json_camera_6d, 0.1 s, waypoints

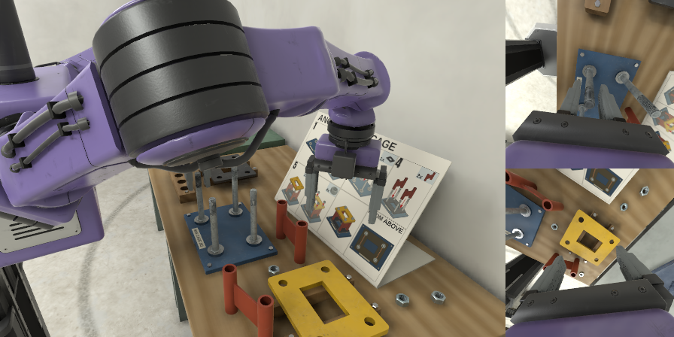R 152 67 568, 1 90 43, 92 16 -35, 94. L -143 38 867, 1 90 43, 93 -17 33, 34. Base. Camera 538, -1 -90 -43
{"right": {"position": [0.152, 0.067, 0.568], "rotation": [0.388, -0.400, 0.830, 0.922, 0.160, -0.354], "gripper": 0.094}, "left": {"position": [-0.143, 0.038, 0.867], "rotation": [-0.372, -0.397, 0.839, 0.928, -0.169, 0.331], "gripper": 0.034}, "base": [0.000, 0.000, 0.000]}

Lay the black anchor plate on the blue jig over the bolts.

{"right": {"position": [0.151, 0.066, 0.569], "rotation": [0.376, -0.401, 0.835, 0.926, 0.153, -0.344], "gripper": 0.094}, "left": {"position": [-0.144, 0.001, 0.851], "rotation": [-0.382, -0.394, 0.836, 0.924, -0.174, 0.340], "gripper": 0.034}, "base": [0.000, 0.000, 0.000]}
